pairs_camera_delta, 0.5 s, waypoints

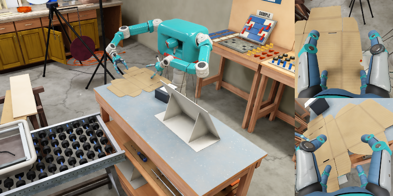R -210 -243 2211, 48 84 -24, -58 51 64, 99, tips 0 -56 123, 56 0 123, 0 56 123, -56 0 124. L 56 -233 2253, -51 28 81, 28 -84 47, 126, tips 0 73 123, 73 0 123, 0 -73 123, -72 0 123. Base. Camera 1067, 0 -84 -54

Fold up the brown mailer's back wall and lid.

R: position x=+4 y=+1 z=-3 rotation rx=+0.0 ry=-0.4 rz=-0.3 grip=+1 thumb thumb_x=+0 thumb_y=+0 thumb_z=+0 index index_x=+0 index_y=+0 index_z=+1 middle middle_x=+0 middle_y=+0 middle_z=+0 ring ring_x=+0 ring_y=+0 ring_z=+0 | L: position x=+6 y=+1 z=+8 rotation rx=-6.8 ry=-4.9 rz=+6.9 ring ring_x=-1 ring_y=+0 ring_z=+0 | base forward=+0 left=+0 turn_left=+0.0
